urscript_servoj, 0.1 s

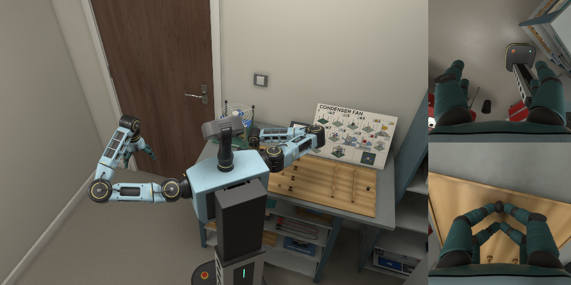R joints 80 79 -100 132 -105 77 -98, 339 -275 36, 0 0 -100, 89 -46 0, 10, tips 18 -13 130, 19 13 131, -19 6 129, -19 -6 129. L joints 126 80 -91 121 -66 115 -43, 339 322 313, 0 0 -100, 0 -100 0, 112, tips 19 66 131, 19 -66 131, -19 -66 131, -19 66 131. Torso joints 733. Base. Camera -838 340 1457, 69 -23 -69, -35 -94 -4
servoj([1.4027, 1.3824, -1.7499, 2.3109, -1.8319, 1.3419, -1.7049]) # right
rq_move(232) # right
set_thumb([0.018, -0.013, 0.130]) # right
set_index([0.019, 0.013, 0.131]) # right
set_middle([-0.019, 0.006, 0.129]) # right
set_ring([-0.019, -0.006, 0.129]) # right
servoj([2.1953, 1.3933, -1.5966, 2.1129, -1.1454, 2.0064, -0.7576]) # left
rq_move(0) # left
set_thumb([0.019, 0.066, 0.131]) # left
set_index([0.019, -0.066, 0.131]) # left
set_middle([-0.019, -0.066, 0.131]) # left
set_ring([-0.019, 0.066, 0.131]) # left
set_torso([0.733])
set_base([0.000, 0.000, 0.0000])

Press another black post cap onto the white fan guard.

servoj([1.4428, 1.4033, -1.7072, 2.3385, -1.7716, 1.3997, -1.7125]) # right
rq_move(255) # right
set_thumb([0.018, -0.005, 0.128]) # right
set_index([0.019, 0.000, 0.126]) # right
set_middle([-0.019, 0.001, 0.126]) # right
set_ring([-0.019, -0.001, 0.126]) # right
